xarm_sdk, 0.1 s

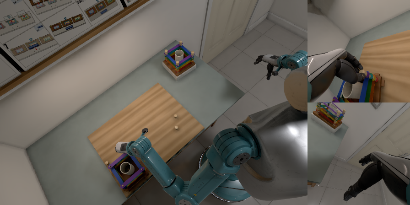R 414 -228 168, 0 0 -100, 100 0 0, 96, tips 15 -12 123, 21 106 124, 4 106 125. L 252 633 141, 1 4 -100, -41 -91 -4, 11, tips 15 -34 124, 21 -59 125, 4 -59 125. Base. Camera -4 452 1070, 45 -4 -89, -31 -94 -12
right.set_servo_cartesian([414.0, -227.8, 168.5, -179.9, 0.0, 90.0])
right.set_gripper_position(850)
right.move_thumb(15.1, -11.9, 123.1)
right.move_index(21.2, 105.6, 124.3)
right.move_middle(4.1, 106.2, 125.3)
left.set_servo_cartesian([252.0, 633.0, 140.9, -177.6, 0.3, -24.0])
left.set_gripper_position(94)
left.move_thumb(15.3, -33.7, 123.7)
left.move_index(20.7, -59.4, 124.7)
left.move_middle(3.8, -59.3, 124.9)
base.move(0.0, 0.0, 0.0)

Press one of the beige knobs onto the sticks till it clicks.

right.set_servo_cartesian([414.2, -227.4, 168.7, -180.0, 0.0, 90.0])
left.set_servo_cartesian([252.1, 633.0, 138.3, -177.7, 0.3, -23.9])
left.set_gripper_position(0)
left.move_thumb(16.2, -44.5, 120.3)
left.move_index(20.1, -52.6, 122.3)
left.move_middle(4.4, -55.8, 123.9)
